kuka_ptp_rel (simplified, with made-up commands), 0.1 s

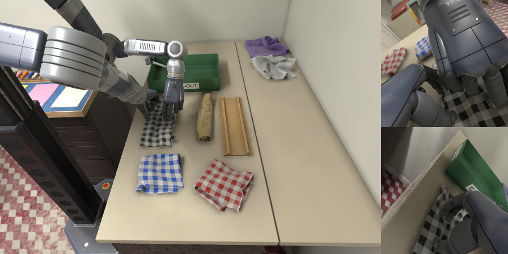R joints 9 78 -135 87 39 -9 32, 371 67 43, 13 2 -99, 0 100 2, 38, tips 15 20 124, 24 74 125, 7 74 126, -10 40 66, -21 39 60. L joints 16 29 -32 64 53 -88 -76, 449 67 41, -16 -1 -99, 1 100 -1, 38, tips 15 -20 124, 24 -74 125, 6 -73 125, -10 -40 66, -22 -39 60. Torso joints 806. Base. Camera 602 -631 641, -8 71 -70, 100 4 -7

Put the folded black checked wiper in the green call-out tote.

R: PTP_REL {A1 0.09, A2 -0.48, A3 -0.02, A4 -0.34, A5 -0.26, A6 0.07, A7 -0.14}
R: GRIP(38.0)
L: PTP_REL {A1 -0.10, A2 -0.02, A3 0.00, A4 -0.40, A5 0.01, A6 0.32, A7 -0.25}
L: GRIP(38.4)
